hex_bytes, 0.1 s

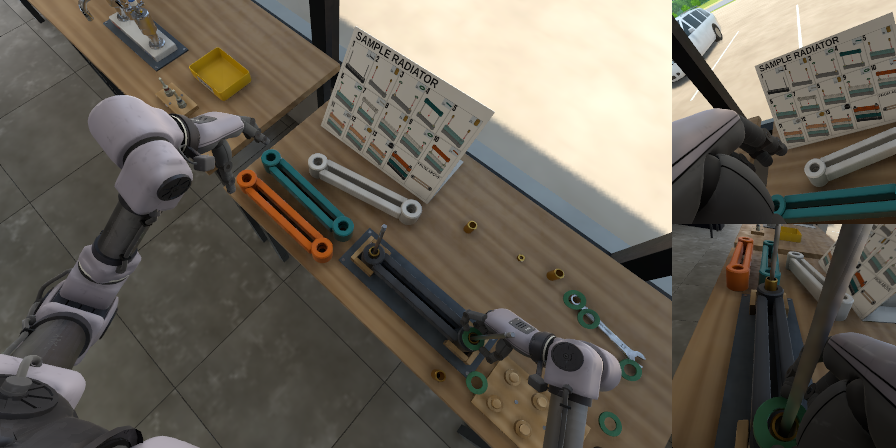R 313 788 24, -35 91 -22, -40 6 91, 25, tips 15 20 109, 23 74 110, 5 45 63, -12 42 56, -28 40 51. L -171 533 333, 18 98 -8, -39 0 -92, 96, tips 15 12 123, 26 -105 124, 5 -106 125, -16 -106 122, -40 -102 103. Base. Head 23 69. Camera 869, 0 93 36, 100 0 0

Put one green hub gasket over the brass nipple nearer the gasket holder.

7EF7FC82E800800800E72800800800800800800800800800800800800800800800800800800800800800000800800800800800800800800800800800800800800800800800800800800
